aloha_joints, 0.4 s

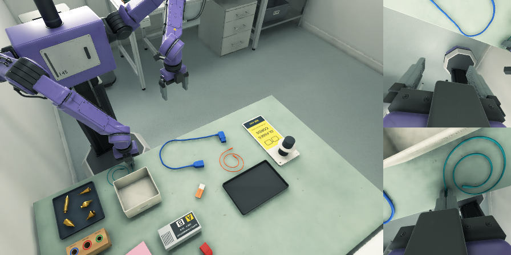R joints 113 -14 25 79 -18 -44 76, 500 -5 12, 0 0 -100, -30 -95 0, 5. L joints 152 51 29 114 -35 -86 63, 455 281 249, 0 0 -100, 0 -100 0, 94. Torso joints 771. Base. Camera 1081 -103 921, -50 38 -78, 60 80 0
[2.644, 0.885, 0.504, 1.982, -0.614, -1.497, 1.104, 1.00, 1.967, -0.252, 0.440, 1.379, -0.322, -0.769, 1.328, 0.05, 0.771, 0.000, 0.000, 0.000]

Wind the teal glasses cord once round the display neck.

[2.647, 0.886, 0.504, 1.985, -0.614, -1.498, 1.105, 1.00, 2.045, -0.226, 0.469, 1.431, -0.299, -0.806, 1.324, 0.00, 0.771, 0.000, 0.000, 0.000]
